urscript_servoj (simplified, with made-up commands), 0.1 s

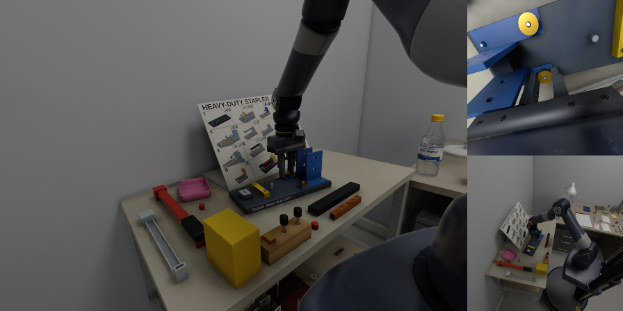R joints 10 57 76 0 47 164, 568 -91 42, 0 0 -100, -9 100 0, 23. Torso joints 537. Camera 24 268 318, 90 -31 -31, -35 -93 -8
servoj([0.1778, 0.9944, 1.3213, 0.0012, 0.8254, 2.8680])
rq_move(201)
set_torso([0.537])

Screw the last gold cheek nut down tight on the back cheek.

servoj([0.1785, 0.9955, 1.3175, 0.0002, 0.8291, 2.5931])
rq_move(178)
